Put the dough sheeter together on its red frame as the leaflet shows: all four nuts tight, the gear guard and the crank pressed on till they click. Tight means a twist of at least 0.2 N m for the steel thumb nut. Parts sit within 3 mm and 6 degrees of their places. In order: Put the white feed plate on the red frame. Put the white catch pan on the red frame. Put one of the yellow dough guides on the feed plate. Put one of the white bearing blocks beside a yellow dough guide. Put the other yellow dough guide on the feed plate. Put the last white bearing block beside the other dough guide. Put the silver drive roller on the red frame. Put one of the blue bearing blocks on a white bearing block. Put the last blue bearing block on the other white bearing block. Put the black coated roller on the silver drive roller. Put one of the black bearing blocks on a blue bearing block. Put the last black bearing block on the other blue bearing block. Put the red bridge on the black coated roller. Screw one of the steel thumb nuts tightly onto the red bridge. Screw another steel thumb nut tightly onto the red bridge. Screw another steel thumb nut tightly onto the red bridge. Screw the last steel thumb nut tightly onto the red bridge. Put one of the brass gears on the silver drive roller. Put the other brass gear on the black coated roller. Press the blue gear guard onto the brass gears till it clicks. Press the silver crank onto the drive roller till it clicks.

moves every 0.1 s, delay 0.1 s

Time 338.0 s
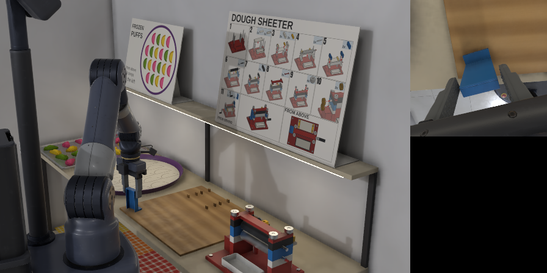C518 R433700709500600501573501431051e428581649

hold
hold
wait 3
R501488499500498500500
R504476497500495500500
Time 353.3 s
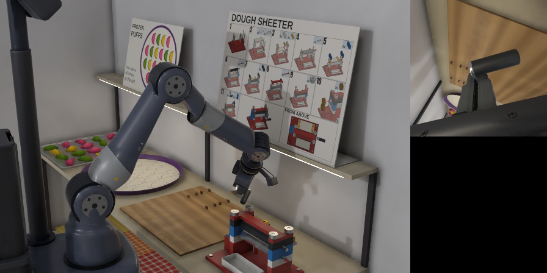C518 R526677664483584551463543417003e475578610

R514474441490481488500
R519479439490481488500
R524485439491481489500
R526489441491482491500
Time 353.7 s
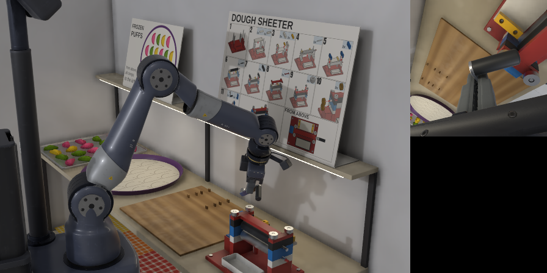C518 R532667639488593536496535407003e468571601

R529493439490483492500
R531497440491483492500
R532502440491483493500
R533506441491484494500
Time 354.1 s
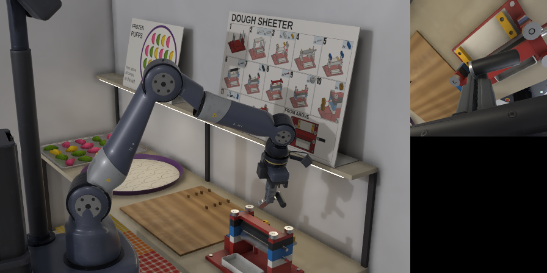C518 R545665614493597521524522406003e471573595

R533512444491484494500
R532518446491484494500
R529527451490484495500
R523535462491486496500
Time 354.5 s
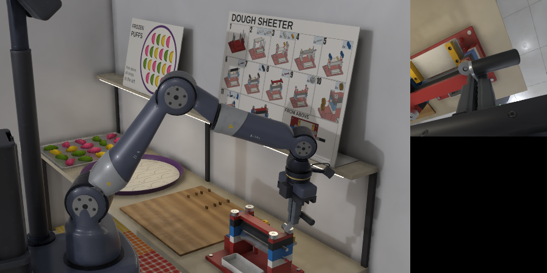C518 R559671591498600508548508412003e481579588

R512541480494491497500
R502542495
R497535502498499499500
R497524504
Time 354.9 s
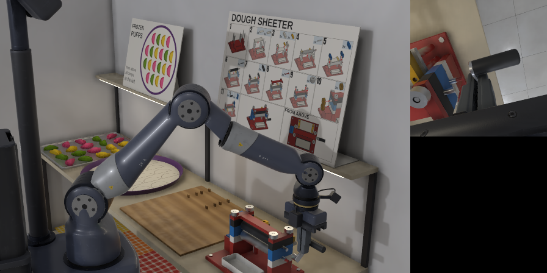C518 R563690584500600500557500418003e490588586

R498512503
hold
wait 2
R498499500
R497499502
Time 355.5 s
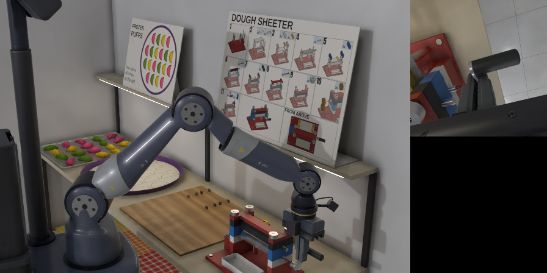C518 R563693585501600500557500418003e491589587

R496498504
R496498505
R496499504
R496499504
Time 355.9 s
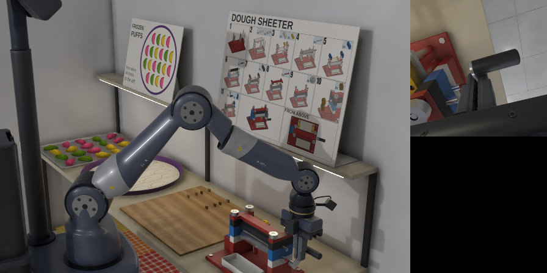C518 R562693586501600500557499418003e490588588

R497499504501500500500
R497499504
R496499503
R496499504
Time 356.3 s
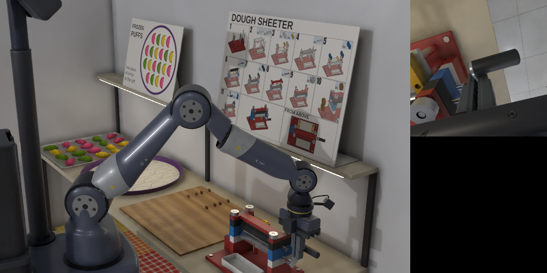C518 R560693588500600501557500418003e490588588

R496499504
R496499504
R497499502
hold
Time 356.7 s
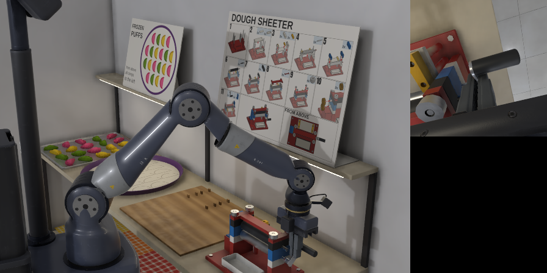C518 R559693590501600501557500418003e489587589

hold
R498499502
R496499503
R496499503
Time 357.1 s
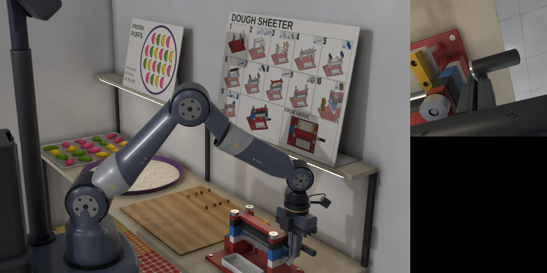C518 R559693591500600501557500418003e489587589

R497499503
hold
hold
R498499500
R499499499
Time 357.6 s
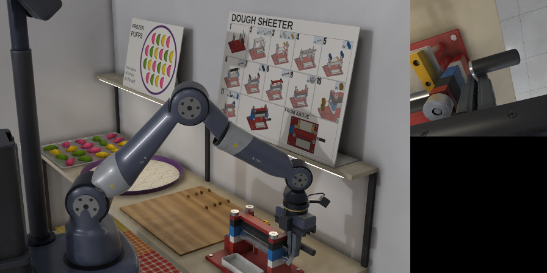C518 R559693591501600500557500418003e488586590

hold
R499499499
hold
hold
R499499499
